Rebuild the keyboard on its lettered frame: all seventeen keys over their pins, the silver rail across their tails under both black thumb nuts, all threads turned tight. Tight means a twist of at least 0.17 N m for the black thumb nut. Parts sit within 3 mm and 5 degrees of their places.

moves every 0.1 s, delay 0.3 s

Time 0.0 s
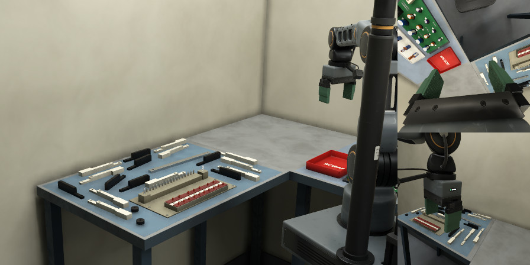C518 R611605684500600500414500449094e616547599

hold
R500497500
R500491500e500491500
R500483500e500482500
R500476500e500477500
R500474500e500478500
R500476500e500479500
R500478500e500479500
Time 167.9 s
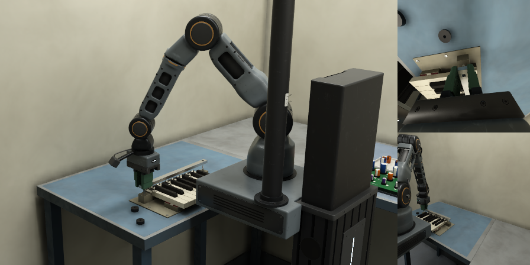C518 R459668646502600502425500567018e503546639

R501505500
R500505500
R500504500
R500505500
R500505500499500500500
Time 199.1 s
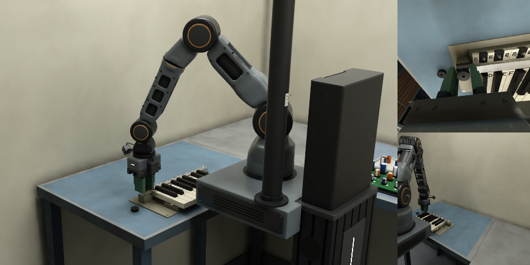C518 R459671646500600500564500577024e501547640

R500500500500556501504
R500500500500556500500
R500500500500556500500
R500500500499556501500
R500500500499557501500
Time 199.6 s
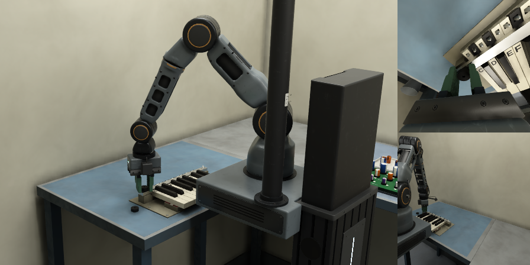C518 R459671646500600501598500521024e501547640

R500500500500557500500
R500500500500556500500
R500500500500557500500
R500500500500556501500
R500500500500556501500
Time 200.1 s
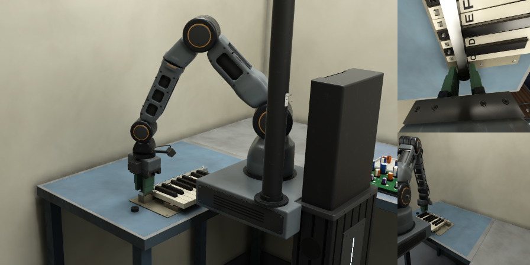C518 R459671646500600501569500427024e501547640

R500500500499557501500
R500500500499557500500
R500500500499557500500
R500500500500557501500
R500500501500557501500
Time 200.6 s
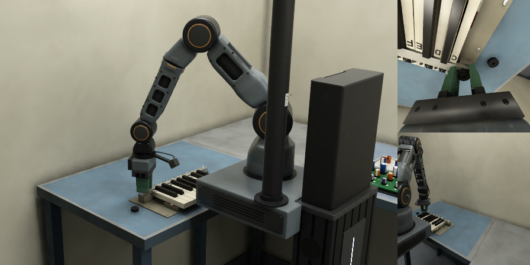C518 R459671646500600501474501404024e501547640

R500500501499556501500
R500500500499557501500
R500500500500557501500
R500500500500557500500
R500500500500554500500
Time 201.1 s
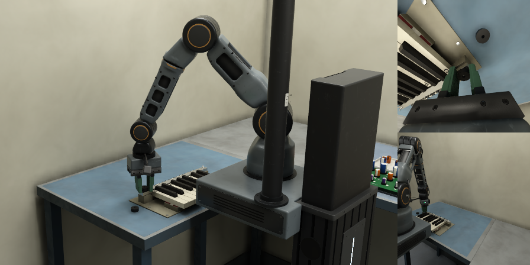C518 R459671646500600501404500473024e501547640

R500500501500541501500
R500500501500527501500
R500500501500520500500
R500500500500519500500
R500500500500519500500
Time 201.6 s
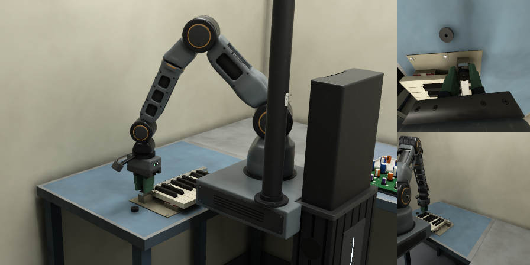C518 R459671646500600501421500562024e501547640

R500500500500521500500
R500500500500534501500
R500500501500544501500
R500500501500532500500
hold
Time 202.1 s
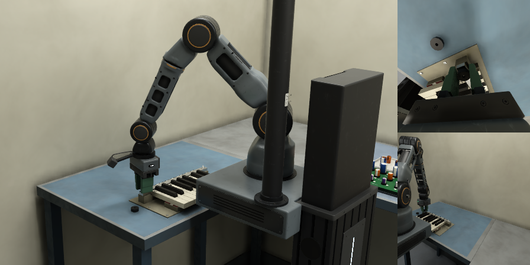C518 R459671646500600501449499586024e501547640

R500500500500502500500
hold
hold
hold
hold
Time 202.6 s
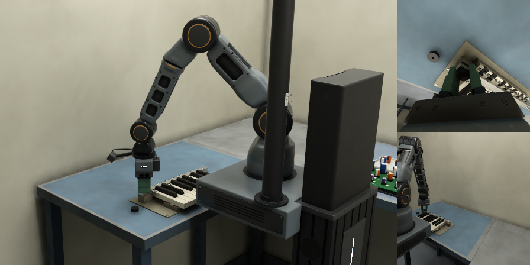C518 R459671646500600501490499599024e501547640

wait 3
R500501501500499500510
R500501501500498500508
R500501501500493500500
R500501500500484500500
R500500500500468500500
R500499500500453500500
R500499500500445500500
R500500500500443499500
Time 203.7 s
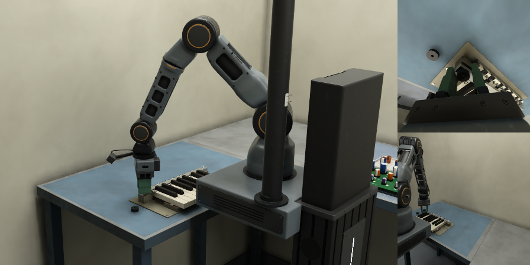C518 R459671646500600501478499598032e501548640

R500500500501443499500
R500500500500443500500
R500500500500444500500
R500500500500444500500
R500500500500443500500
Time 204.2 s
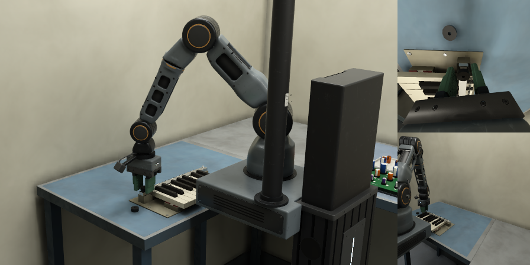C518 R459671646500600501408500539032e501548640

R500500500500443500500
R500500500501443500500
R500500500501443499500
R501500500501443499500
R500500500500443500500
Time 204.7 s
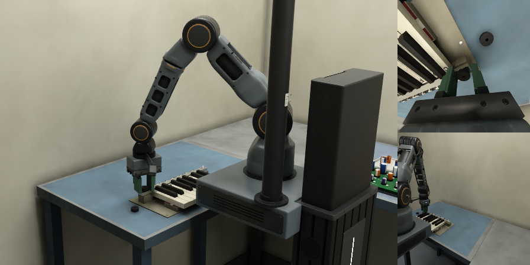C518 R459671646500600500419500441032e501547640

R500500500500443500500
R500500501500443500500
R500500500501443499500
R500500500501444499500
R500500500500444500500
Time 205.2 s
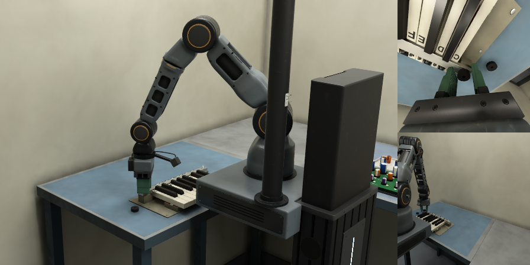C518 R459671646500600500509501400032e501547640

R500500500500443500500
R500500500500443500500
R500499500501443500500
R500500500501443500500
R500500500500443499500
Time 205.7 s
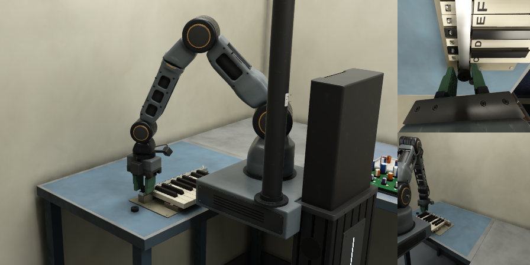C518 R459671646500600500590500457032e501548640

R500500500500443499500
R500500501500446500486
R501500500500466500500
R500500500500489500500
R500500500500507500500
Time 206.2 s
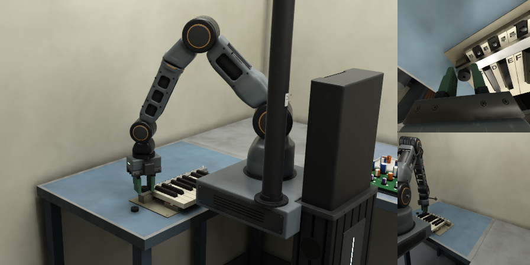C518 R459671646500600500583500555032e501548640

R500500500500519500500
R500500500500536500500
R500500500500552500500
R500500500500559501493
R500500500500561501504
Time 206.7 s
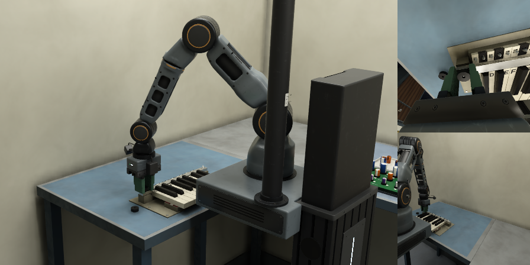C518 R459671646500600500573500568024e501548640

R500500500500562501500
R500500500499562501500
R500500500499562501500
R500500500500561500500
R500500500500561500500
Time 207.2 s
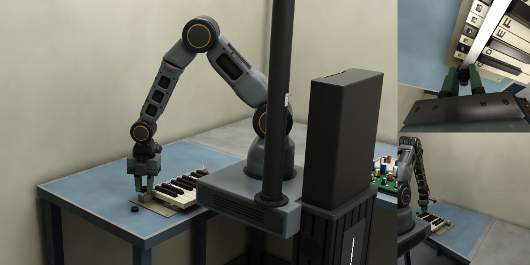C518 R459671646500600501596500473024e501548640

R499500500500561501500
R499500500500561501500
R499500500499561501500
R499500500499562501500
R500500501499559501500
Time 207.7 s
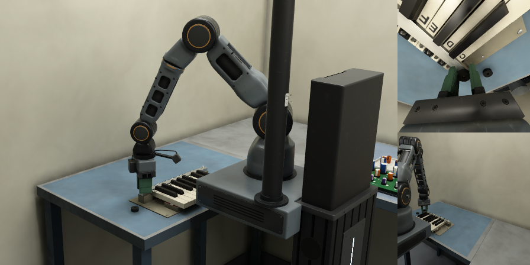C518 R460671646500600501518501402024e501548640

R500500500500484500500
hold
hold
hold
hold
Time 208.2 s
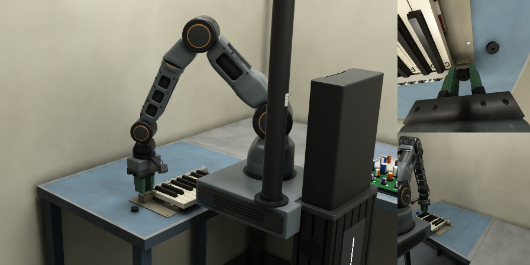C518 R459671646499600500446500416024e501547640

R501500500500501500490
hold
R501500500500502499500
R501500500500507499500
R500500500500511500500
R500500500500513500500
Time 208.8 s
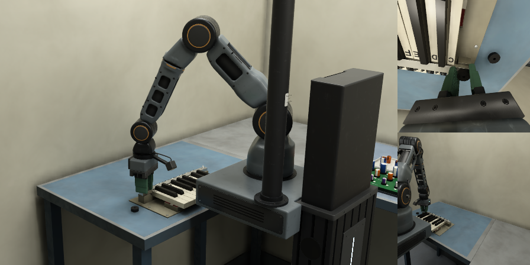C518 R459671646499600500466500406024e501547640

R500500500500512500500
R500500500500508500500
hold
hold
R500500500500504500500
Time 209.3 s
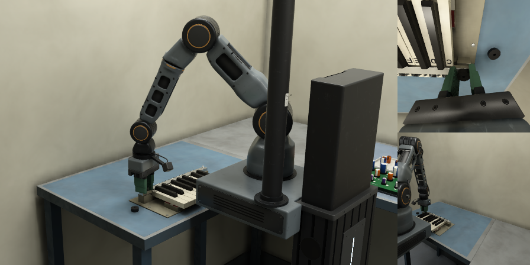C518 R459671646500600500450500413023e501548640

R500500500500509500500
R500500500500511500500
R500500500500511500500
R500500500500512500500
R500500500500511500500
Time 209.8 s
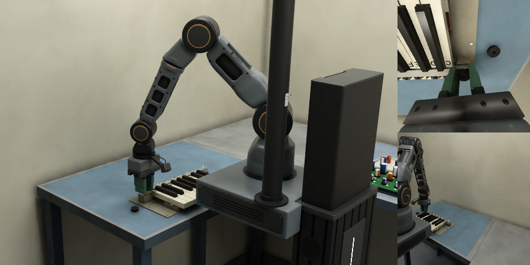C518 R459671646500600500443500418023e501548640

R500500500500507500500
hold
hold
R500500500500506500500
R500500500500511501500
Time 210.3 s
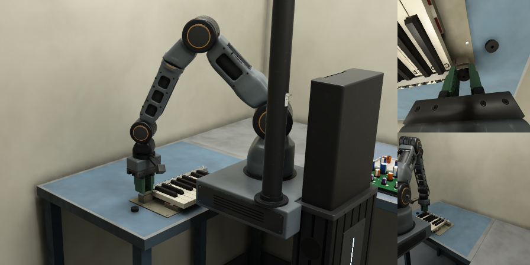C518 R459671646500600501429501429023e501548640

R500500500500513501500
R500500500500513500500
R500500500500509500500
hold
hold
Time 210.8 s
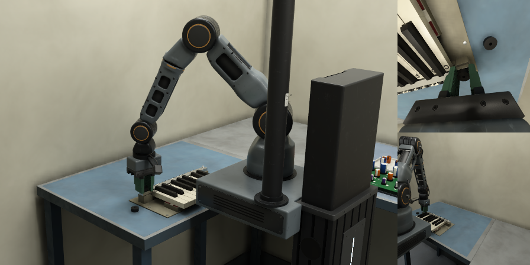C518 R459671646500600501421500439023e501548640

R500500500500501500512
hold
hold
hold
hold
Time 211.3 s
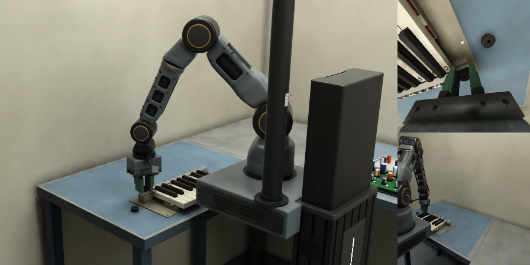C518 R459671646500600501417500444023e501548640

hold
R500490499500496500500
R499479497500490500504
R497474494500481500500
R496477492500473500500
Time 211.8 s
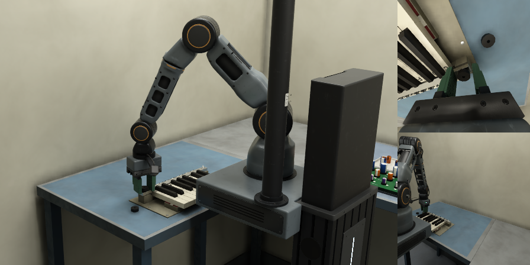C518 R459671646500600501417500445035e501548640

R495486490500465500500
R495495488500461499500
R495500487500459499500
R495500488500459500500
R496500487500458500500
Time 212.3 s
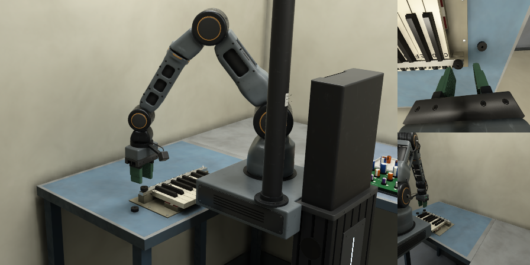C518 R458661642499600501450500413039e508542637

R495500487500458500500
R495500487500458499500
R496502488500459499500
R496514489500463500500
R497527490500468500500
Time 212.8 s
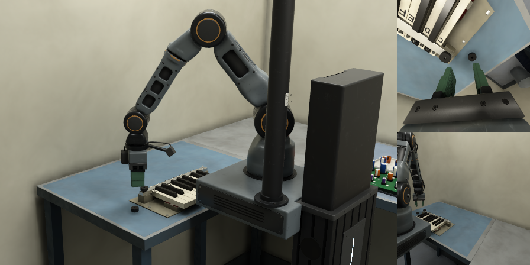C518 R455661635500600500523500403039e506543634

R498534493500477500500
R498532495500486500500
R500520498500494500500
hold
R500500501500500501500
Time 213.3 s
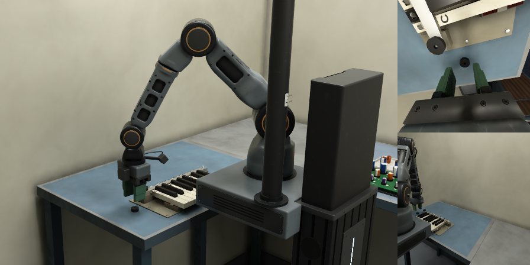C518 R454672630501600501572500430039e499549631

hold
hold
R501508500
R501515500
R500514500
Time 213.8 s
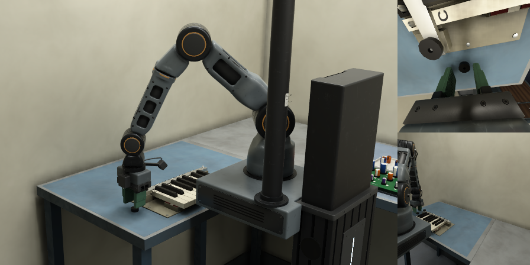C518 R454675630500600501574500433039e496552631

R500508500
R500503500
hold
hold
R501500500500499500462
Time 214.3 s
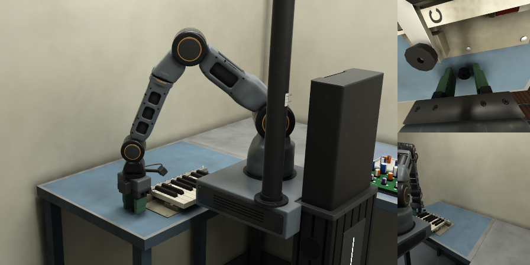C518 R454681630500600501574500433039e493555631

hold
hold
hold
hold
hold
hold
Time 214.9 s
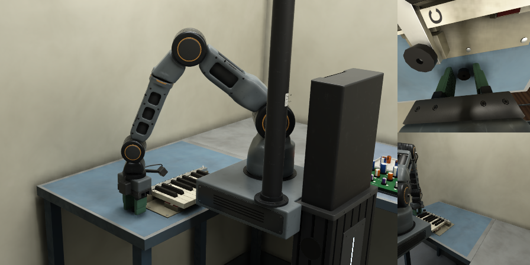C518 R454681630500600501575500433038e493555631

hold
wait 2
R500490502
R501477506500499500500
R504464517500495500500
R509460529500490499500
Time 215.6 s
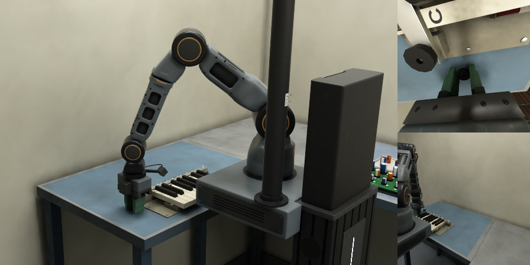C518 R454681630500600501575500433024e493555631

R514470544500485499500
R520484555500482500500
R526494560500479500500
R531499560501478500500
R536501556501478500500
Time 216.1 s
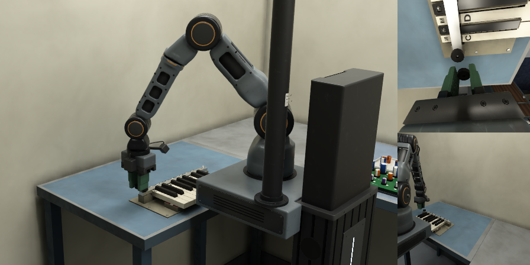C518 R457665642500600500583500444024e504545637

R539500554501478499500
R543500550501478499500
R546501546501478500500
R548501541501478500500
R549501537501478499500
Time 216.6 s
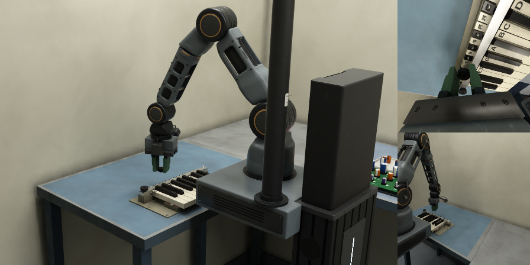C518 R473663672500600500598500479024e513541652

R546503530501480499500
R541505523501483500500
R530507515501488500500
R519507509500492499500
R509505504500496499500
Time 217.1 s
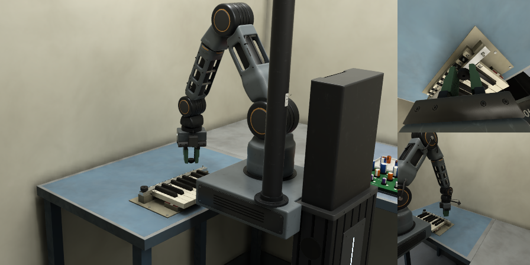C518 R497664693500600500598500518024e525539663

hold
hold
hold
hold
R498502500
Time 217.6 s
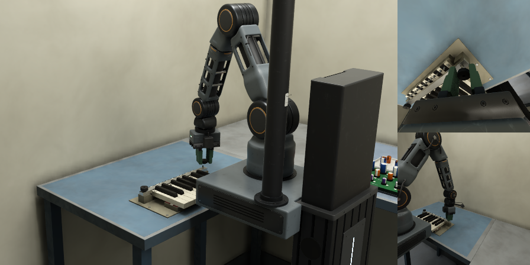C518 R506666697500600501595500531024e528540667

R497503500
R498504500
R500505500
R500505500
R500504500
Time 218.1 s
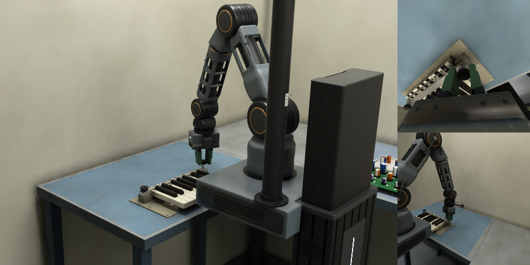C518 R505667697500600501595500531024e527541667

R500504500
R500504500
R500503500
hold
hold
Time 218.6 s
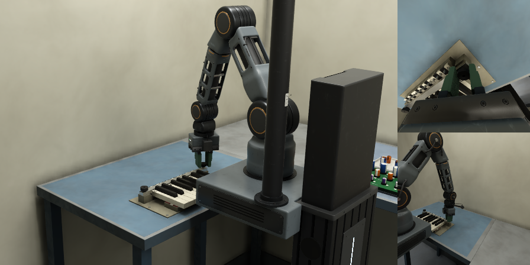C518 R505669697500600501595500531024e526542669

R500501500500508500500
R500501500500519500500
R500501500500535500500
R500501500500550500500
R500501500500558500500
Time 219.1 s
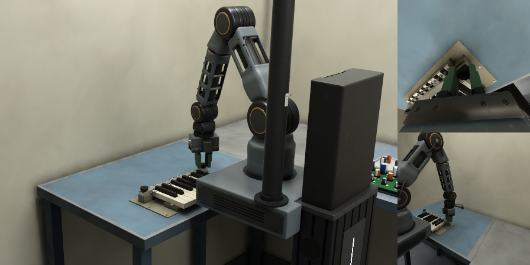C518 R505670697500600501597500523024e526542669

R501501500500556500500
R501501500500544501500
R501501500500530501500
R501501500500522500500
R501501500500520500500
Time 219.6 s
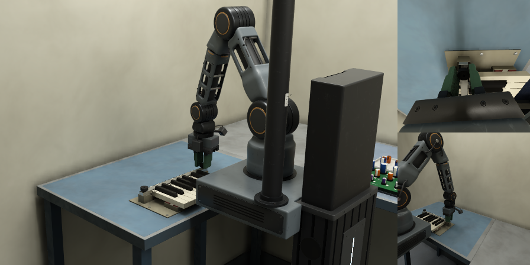C518 R505670697501600500580500440024e526542669

R501501500500520500500
R501501500500523500500
R501501500500536500500
R501501500500550500500
R501501500500557500500
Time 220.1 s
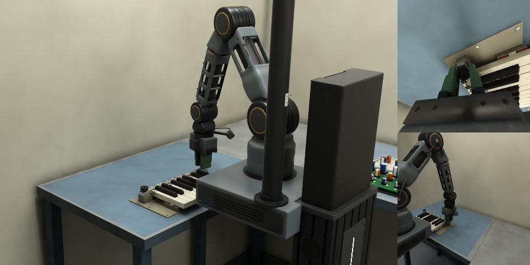C518 R505670697500600500550500413024e526542669

R501501500500559500500
R501501500500559500500
R501501500500557501500
R501500500500544500500
R501500500500529500500
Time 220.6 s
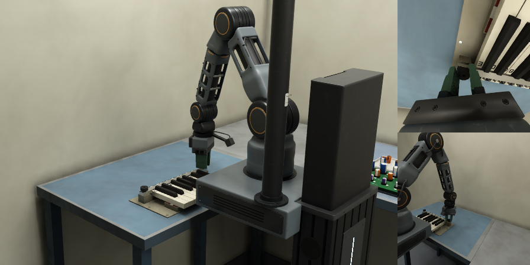C518 R505670697501600500461500408024e526543670

R501500500500522500500
R501500500500520500500
R501500500500520500500
R501500500500523500500
R501500500500536500500
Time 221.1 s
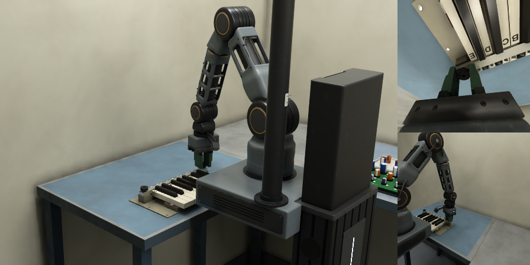C518 R505670697500600500414500449024e526543670

R500500500500550500500
R500500500500557501500
R500500500500559501500
R500500500500559501500
R500500500500560501500
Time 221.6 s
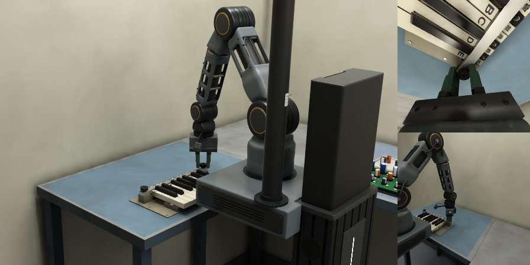C518 R505670697501600500401501512024e526543670

R500500500500558501500
R500500500500556500500
R500500500500543500500
R500500500500529500500
R500500500500522500500
